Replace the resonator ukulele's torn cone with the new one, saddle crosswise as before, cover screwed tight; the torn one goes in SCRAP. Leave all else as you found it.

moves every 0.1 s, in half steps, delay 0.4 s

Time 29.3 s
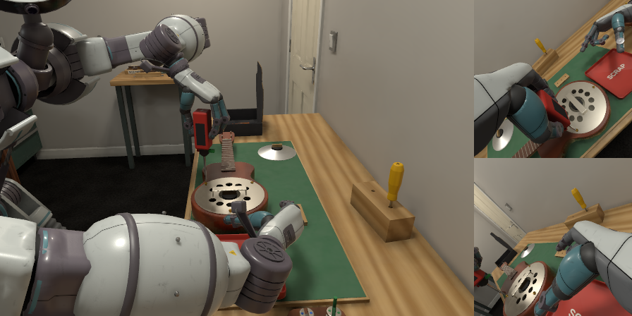C526 R509612408461534585591500542080t522490653i522626654m509554593e413550310 L474587473498600499402498521036t521474653i529418655m506417654e456536595

hold
hold
L500500500
L502504499
L502510499
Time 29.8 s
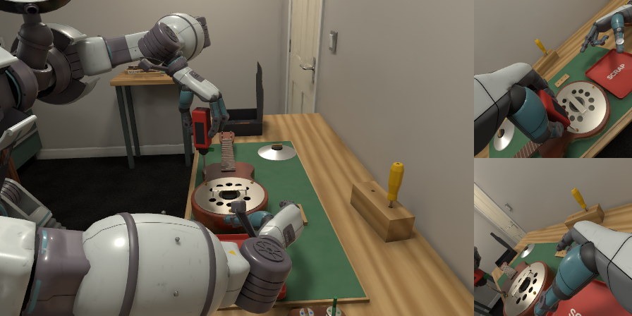C526 R509612408461534585591500542080t522490653i522626654m509554593e413550310 L474586473499600499402499521036t521474653i529418655m506417654e456536594

L500512500
L500514500
L500512500
L498514501
hold
hold
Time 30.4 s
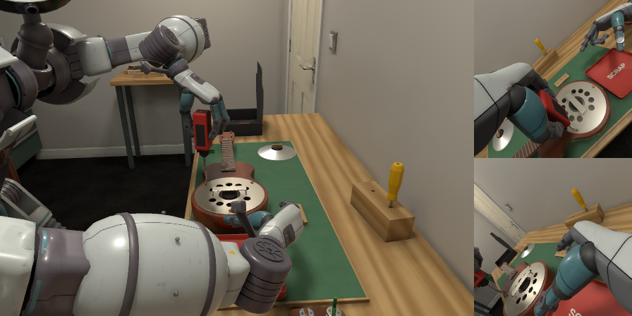C526 R509612408461534585591500542080t522490653i522626654m509554593e413550310 L474589472499600499402499521036t521474653i529418655m506417654e457538594

hold
hold
hold
hold
hold
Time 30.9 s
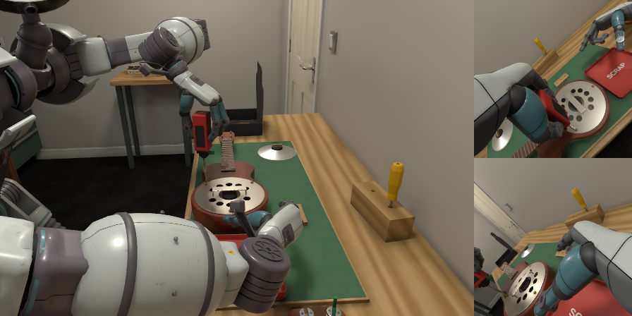C526 R509612408461534585591500542080t522490653i522626654m509554593e413550310 L474589472499600499402499521036t521474653i529418655m506417654e457538594

hold
hold
hold
hold
hold
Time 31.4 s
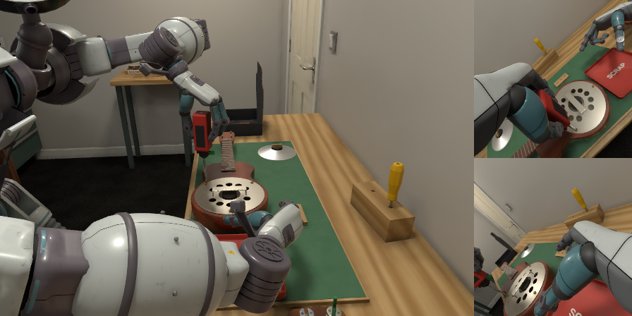C526 R509612408461534585591500542080t522490653i522626654m509554593e413550310 L474589472499600499402499521036t521474653i529418655m506417654e457538594

hold
hold
hold
hold
hold
